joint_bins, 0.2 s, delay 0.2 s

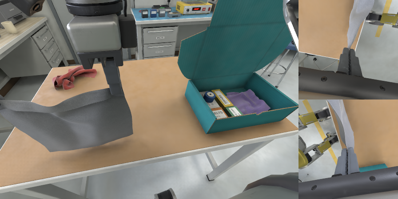R joints 119 20 -85 108 121 -95 8, 315 -18 236, -1 0 -100, 99 -12 -1, 2. L joints 123 52 -92 117 119 -101 -29, 341 192 237, 0 0 -100, -99 12 0, 2. Torso joints 318. Base. Head -17 46. Camera 117 -24 393, 67 -21 -72, -30 -96 0

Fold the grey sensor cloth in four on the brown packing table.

131 144 131 142 133 125 128 10 130 115 131 130 134 133 142 11 128 128 128 128 128 128
